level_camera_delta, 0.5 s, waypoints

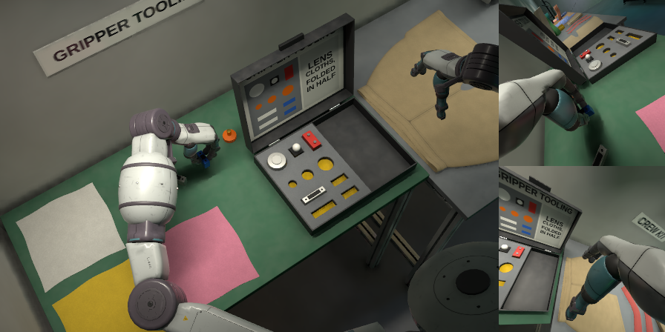R 416 1162 867, 0 100 0, -27 0 96, 119, tips 21 -14 152, 30 130 154, 6 130 155. L -194 1386 818, -2 100 -1, -86 -2 -52, 13, tips 22 -41 153, 30 -75 154, 6 -75 155. Base. Camera 1490, -4 87 49, 100 4 0

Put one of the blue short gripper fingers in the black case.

R500500500500500500500 L630491441502430498487t500488497i500506498m500505498 B500500500
